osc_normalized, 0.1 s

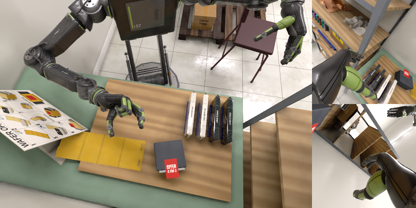R 598 -149 303, 97 9 22, -11 99 4, 75, tips 15 2 124, 24 92 126, 6 92 125, -10 40 66, -21 40 59. L 446 368 345, 37 -69 -62, -80 -58 17, 96, tips 15 12 123, 21 -106 124, 4 -106 125, -13 -107 122, -28 -104 102. Base. Camera 737 -72 797, -37 5 -93, 20 98 -2

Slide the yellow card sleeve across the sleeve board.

[0.030, 0.005, -0.146, 0.035, 0.175, -0.038, -0.58, 0.000, 0.000, 0.000, 0.000, 0.000, 0.000, 0.000, 0.000, 0.000, 0.000, 0.000, 0.000, 0.000, 0.000, 0.000, 0.000, 0.000, 0.000, 0.000, 0.000, 0.000, -1.00, 0.000, 0.000, 0.000, 0.000, 0.000, 0.000, 0.000, 0.000, 0.000, 0.000, 0.000, 0.000, 0.000, 0.000, 0.000, 0.000, 0.000, 0.000]
